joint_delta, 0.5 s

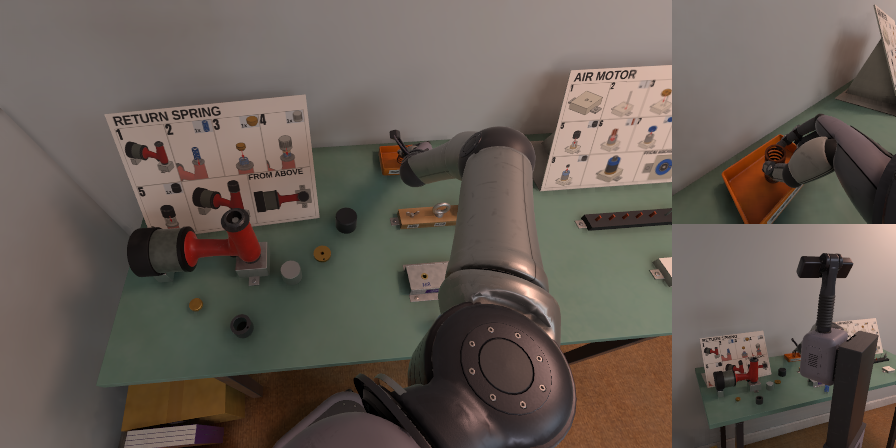R joints 88 59 26 61 15 33 26, 520 -599 69, 75 -12 -65, -16 -99 0, 13, tips 14 21 104, 13 56 105, 6 38 53, -8 36 47. Torso joints 835. Base. Head -37 57. Camera 107 -45 715, 44 -33 -84, -60 -80 0

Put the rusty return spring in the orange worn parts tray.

R456480512467494492530499t500499500i500501500m500500500r500500500 B500500500 E501500
